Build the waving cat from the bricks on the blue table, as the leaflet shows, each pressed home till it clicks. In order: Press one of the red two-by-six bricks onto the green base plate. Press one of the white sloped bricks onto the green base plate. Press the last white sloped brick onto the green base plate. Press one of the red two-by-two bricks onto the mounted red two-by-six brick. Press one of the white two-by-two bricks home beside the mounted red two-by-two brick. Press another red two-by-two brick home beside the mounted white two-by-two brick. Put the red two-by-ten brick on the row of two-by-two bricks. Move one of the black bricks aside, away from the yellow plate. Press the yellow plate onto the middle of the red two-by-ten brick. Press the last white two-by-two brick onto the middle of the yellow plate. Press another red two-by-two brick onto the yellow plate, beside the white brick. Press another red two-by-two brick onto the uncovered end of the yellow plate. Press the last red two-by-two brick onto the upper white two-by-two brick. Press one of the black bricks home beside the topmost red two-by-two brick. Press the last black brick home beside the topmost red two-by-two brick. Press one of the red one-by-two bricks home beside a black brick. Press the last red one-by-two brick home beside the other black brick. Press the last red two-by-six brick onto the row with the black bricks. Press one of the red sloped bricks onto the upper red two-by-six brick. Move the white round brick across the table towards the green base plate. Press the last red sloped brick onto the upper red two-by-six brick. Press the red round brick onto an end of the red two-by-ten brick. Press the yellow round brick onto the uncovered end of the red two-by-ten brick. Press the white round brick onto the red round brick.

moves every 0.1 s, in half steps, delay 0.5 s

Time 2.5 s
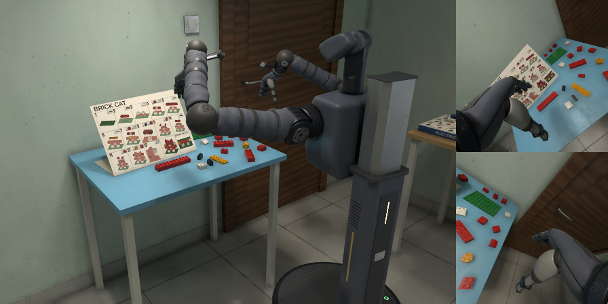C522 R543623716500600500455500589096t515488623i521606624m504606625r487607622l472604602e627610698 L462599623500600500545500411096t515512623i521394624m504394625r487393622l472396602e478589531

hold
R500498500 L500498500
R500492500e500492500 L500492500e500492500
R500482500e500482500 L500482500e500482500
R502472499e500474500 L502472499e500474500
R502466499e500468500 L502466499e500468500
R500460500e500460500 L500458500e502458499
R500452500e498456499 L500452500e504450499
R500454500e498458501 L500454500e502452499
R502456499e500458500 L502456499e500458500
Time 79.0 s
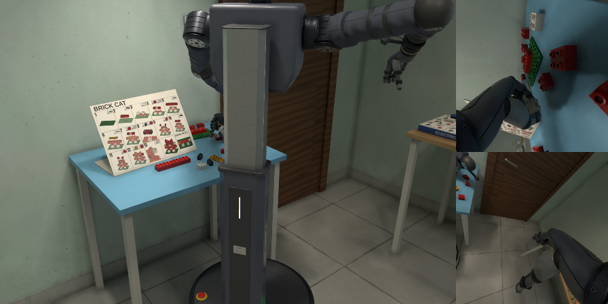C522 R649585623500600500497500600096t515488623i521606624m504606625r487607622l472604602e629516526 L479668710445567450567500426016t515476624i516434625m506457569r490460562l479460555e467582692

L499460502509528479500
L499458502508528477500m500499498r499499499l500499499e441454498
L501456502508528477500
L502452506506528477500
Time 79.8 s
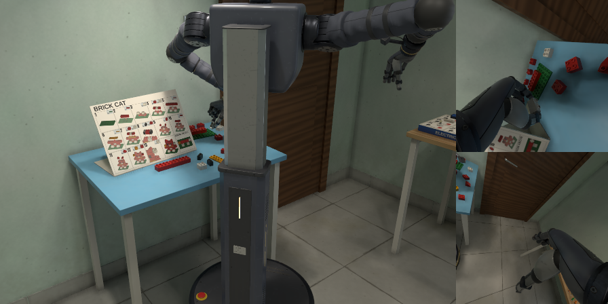C522 R649585623500600500497500600096t515488623i521606624m504606625r487607622l472604602e629516526 L479653711457589486530500405016t515476624i515434625m506456563r490459557l478458552e441566694

L505446511499528475500e438452459
L508444514499528475500
L510444514497528476500
L512444513495528476500
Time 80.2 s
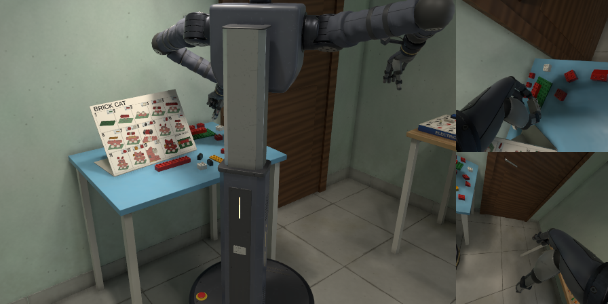C522 R649585623500600500497500600096t515488623i521606624m504606625r487607622l472604602e629516526 L480642713471596498508500400016t515476624i515434625m506455563r490458556l478458551e427557690

L515442516495530476500
L520442517493530477500
L524442520491528477500
L531446522491528476500
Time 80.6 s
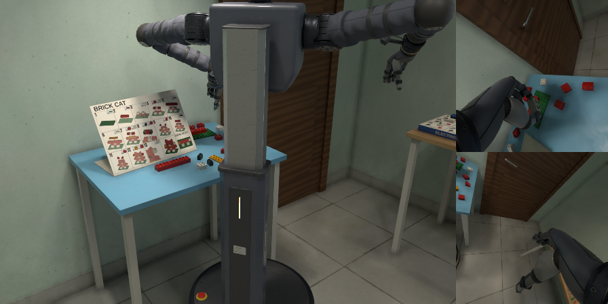C522 R649585623500600500497500600096t515488623i521606624m504606625r487607622l472604602e629516526 L482631716489599502487500401016t515476624i515434625m506455563r490458556l478458551e414547681

L538454523489528476500
L549474517488528479500
L555502509488530481500e527494538
L546536499486530481500e530500539
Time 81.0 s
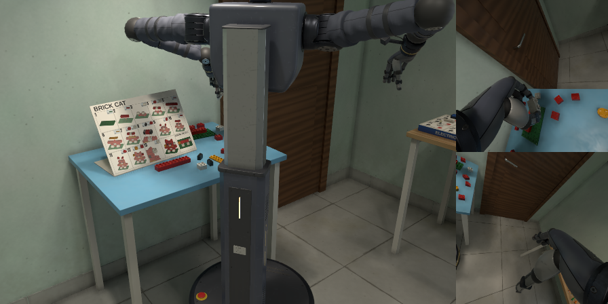C522 R649585623500600500497500600096t515488623i521606624m504606625r487607622l472604602e630516526 L487618719506600498466500406016t515476624i515434625m506455563r490458556l478458551e405541672

L531560491486528481500
L515570485484526482500e523538523
L505570482485526484500e515558510
L502572479485528484500e516568506
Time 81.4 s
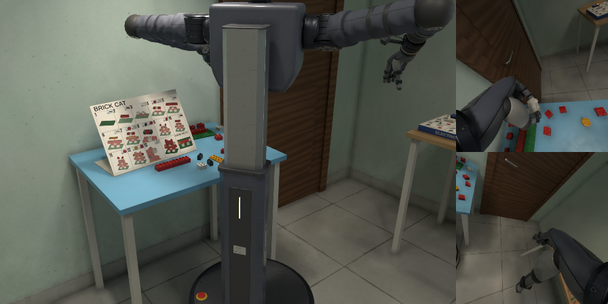C522 R649585623500600500497500600096t515488623i521606624m504606625r487607622l472604602e630516526 L497610723521597486446500416016t515476624i515434625m506455563r490458556l478458551e405538672

L499576475483530484500
L497578476481530485500
L495578474481528485500
L492578473482528487500
